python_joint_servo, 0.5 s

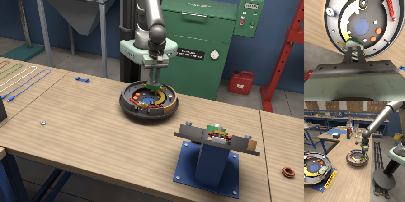R joints 48 28 22 111 -15 43 4, 450 -237 918, 0 0 -100, -37 -93 0, 17. Torso joints 511. Base. Camera 1275 -892 1507, -65 51 -56, 58 81 7
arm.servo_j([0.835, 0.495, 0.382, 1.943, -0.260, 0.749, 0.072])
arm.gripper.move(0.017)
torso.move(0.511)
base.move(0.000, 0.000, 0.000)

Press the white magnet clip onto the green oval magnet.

arm.servo_j([0.811, 0.539, 0.364, 1.936, -0.279, 0.716, 0.092])
arm.gripper.move(0.000)
